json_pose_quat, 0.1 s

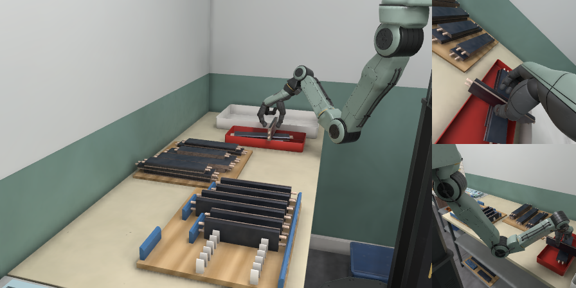R 477 -397 921, 0 0 -100, 100 -10 0, 42, tips 20 26 149, 31 86 150, 8 87 149, -13 48 80. Base. Camera 416 1432 1443, 16 -93 -33, -98 -18 2
{"arm": {"position": [0.477, -0.397, 0.921], "rotation": [0.000, -0.740, -0.672, 0.000], "gripper": 0.042, "thumb": [0.020, 0.026, 0.149], "index": [0.031, 0.086, 0.150], "middle": [0.008, 0.087, 0.149], "ring": [-0.013, 0.048, 0.080]}, "base": [0.000, 0.000, 0.000]}

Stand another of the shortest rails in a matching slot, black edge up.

{"arm": {"position": [0.468, -0.410, 0.924], "rotation": [0.000, -0.741, -0.672, -0.001], "gripper": 0.028, "thumb": [0.020, 0.034, 0.149], "index": [0.031, 0.079, 0.150], "middle": [0.008, 0.079, 0.149], "ring": [-0.013, 0.048, 0.079]}}
